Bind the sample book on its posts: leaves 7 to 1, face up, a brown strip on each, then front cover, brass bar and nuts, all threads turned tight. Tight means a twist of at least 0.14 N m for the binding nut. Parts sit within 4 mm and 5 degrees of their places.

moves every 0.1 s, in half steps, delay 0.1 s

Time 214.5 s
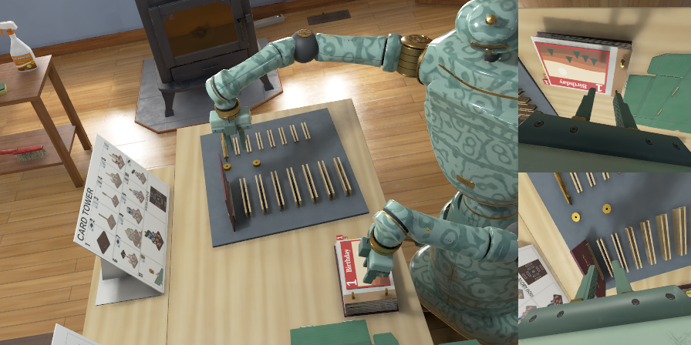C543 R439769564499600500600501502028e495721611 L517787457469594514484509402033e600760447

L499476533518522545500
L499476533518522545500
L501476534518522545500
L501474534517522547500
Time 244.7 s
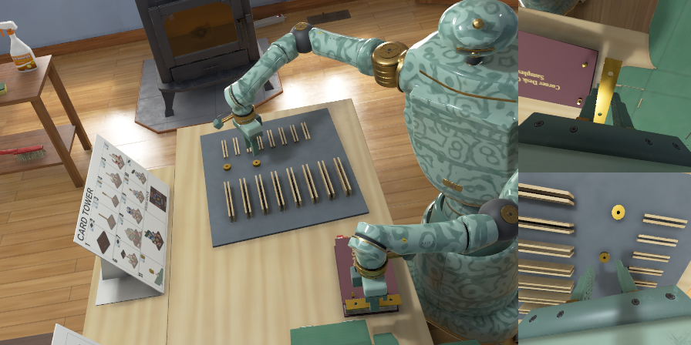C543 R445796591501600500450501587037e495733643 L519792438500600499503499400025e588747454

R500504500 L499510538
R502510501 L499512547
R504526500499498502500 L499512542
R504542500 L501510530503502499500
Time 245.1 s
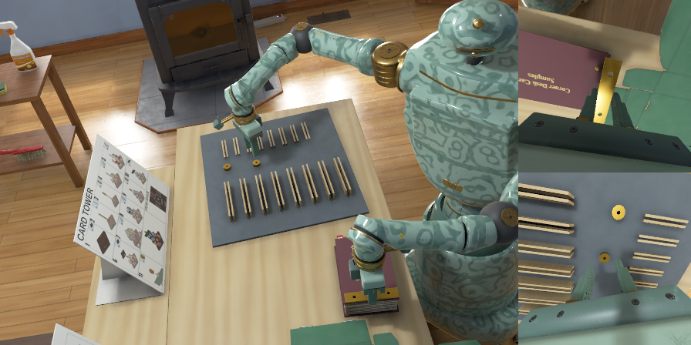C543 R445797591501600500450501587037e495733643 L518794446500600499503499400025e589750454

R504554502 L501508516
R504558502502500501500 L499510506
R504548502 L499516502
R502534501 L500520500
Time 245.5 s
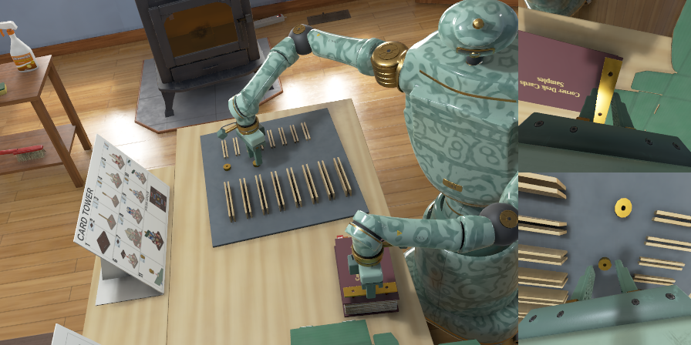C543 R446808591500600500449500586037e494734642 L518796450500600500502500400025e589752455

R500520500 L503518499
L502516501
R502504501
L500506500
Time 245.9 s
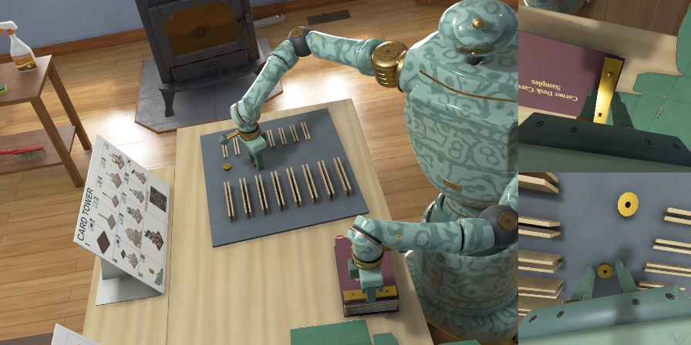C543 R446812591500600500450500586037e493734641 L518799450500600500502500400025e589754455

hold
R500504500500500500463
hold
hold
L500508500
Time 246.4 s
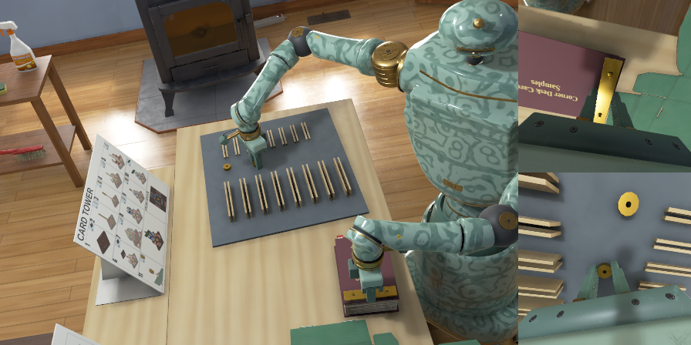C543 R446812590500600500450500586024e493734641 L518799450500600500502500400025e589754455

hold
hold
L500504500
L500500500
L500498500
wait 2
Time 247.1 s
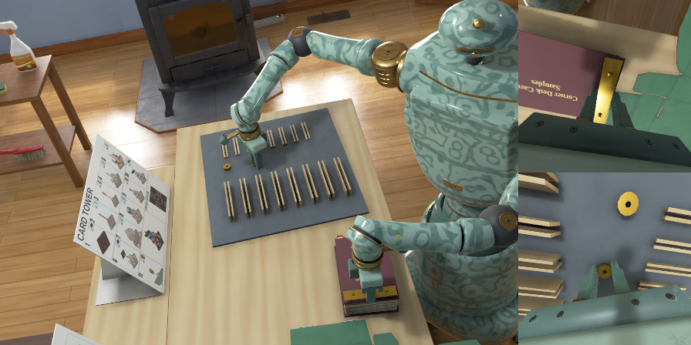C543 R446812591500600500450500586023e493734641 L518799450500600500502500400025e589753455

hold
L500506500
L499510502
L499508502
L500504500
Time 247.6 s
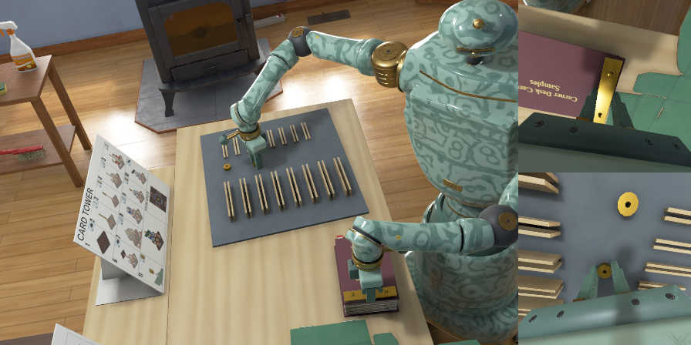C543 R446812591500600500450500586023e493734641 L518800450500600500502500400025e589754455

hold
hold
R502492501
R502476501 L502500501497500501510
R501448498 L502498501497500501508
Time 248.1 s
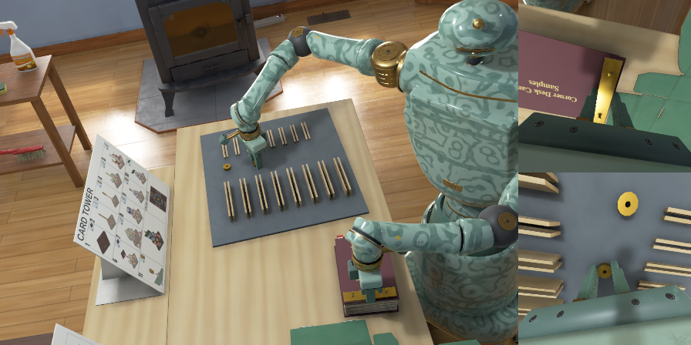C543 R446812591500600500450500586023e494734641 L518800450500600500502500400025e589754455

R505426496 L502500501500500500500
R511416483 L500500500
R519420467 L500494500
R534434443 L502476501
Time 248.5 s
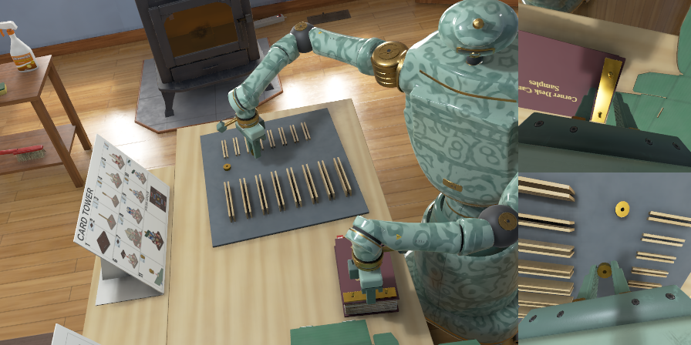C543 R447796589499600500449500586023e495732643 L518800450500600499502499400033e589754455

R545454420 L503460504502498501467
R553474406 L504466513506490505500
R558486399498502499500 L504480527512480511500
R559488398e460498442 L508494538519470516500
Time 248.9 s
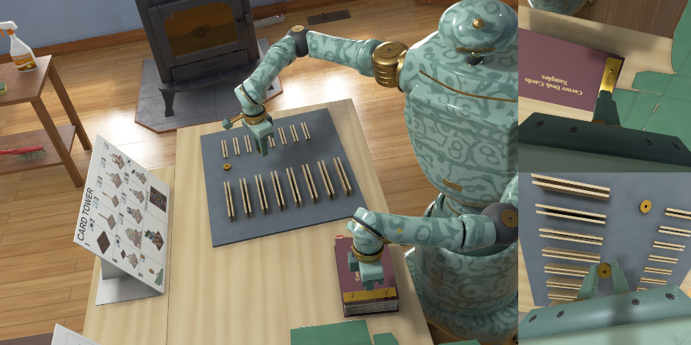C543 R456785573499600500449499586023e490733637 L518793451498600501505501400000e590751453

R558488399 L508500547522462518500e540536480
R559488398 L508502551526458520500
R560492400 L508502551526458520500
R558488399 L508504551525460522500
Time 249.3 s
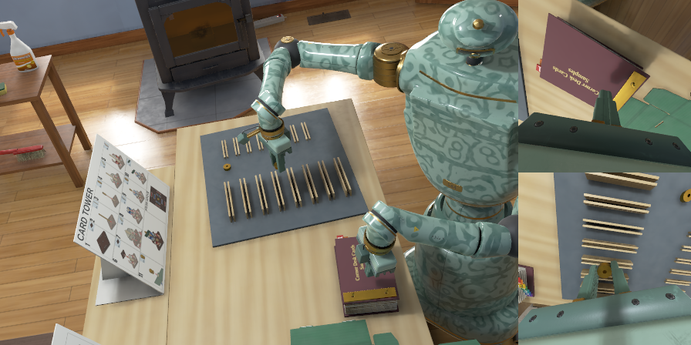C543 R469782551500600500450499587023e482733622 L519792461482597514531519407000e599758449

R558488399 L507502548525460522500
R558490399 L508500547525460522500
R558490399 L507502548525460522500
R558488399497498501500 L508502547526460520500e540554514
